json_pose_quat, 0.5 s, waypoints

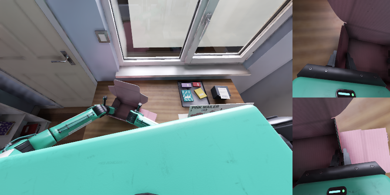R 436 -12 18, 38 -19 -91, -47 -89 -1, 14. L 536 184 43, 45 -28 -84, -49 -87 3, 30. Base. Head -12 60. Camera 115 -13 865, 49 -10 -87, -21 -98 0
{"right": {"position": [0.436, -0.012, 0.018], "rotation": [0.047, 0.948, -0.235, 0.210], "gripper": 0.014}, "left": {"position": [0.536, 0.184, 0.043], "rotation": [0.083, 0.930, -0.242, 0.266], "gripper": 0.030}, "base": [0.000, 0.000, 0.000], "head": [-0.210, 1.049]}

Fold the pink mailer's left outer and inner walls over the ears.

{"right": {"position": [0.435, -0.015, 0.012], "rotation": [0.050, 0.949, -0.235, 0.203]}, "left": {"position": [0.540, 0.191, 0.032], "rotation": [0.068, 0.934, -0.235, 0.261], "gripper": 0.019}}
